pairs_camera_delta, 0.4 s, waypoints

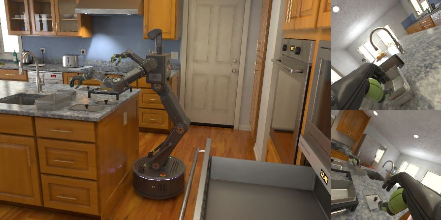R -524 -483 2868, -37 89 -26, -66 -45 -60, 35, tips 15 22 125, 24 71 126, 6 72 125, -10 40 66, -22 39 60. L -762 -197 2338, -47 81 35, 85 52 -7, 19, tips 15 -30 124, 21 -64 125, 4 -63 125, -13 -64 121, -28 -66 109. Base. Camera 1487, 2 -96 -27

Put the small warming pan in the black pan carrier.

R: position x=+0 y=+0 z=+0 grip=+1 thumb thumb_x=+0 thumb_y=+0 thumb_z=+0 index index_x=+0 index_y=+1 index_z=+0 middle middle_x=+0 middle_y=+0 middle_z=+0 ring ring_x=+0 ring_y=+0 ring_z=-1 little little_x=+0 little_y=+0 little_z=+0 | L: position x=-5 y=+12 z=-1 rotation rx=+0.0 ry=-2.0 rz=-0.4 thumb thumb_x=+0 thumb_y=+0 thumb_z=+0 index index_x=+0 index_y=-1 index_z=+0 middle middle_x=+0 middle_y=+0 middle_z=+0 ring ring_x=+0 ring_y=+0 ring_z=+0 little little_x=+0 little_y=+0 little_z=+0 | base forward=+0 left=+0 turn_left=+0.0
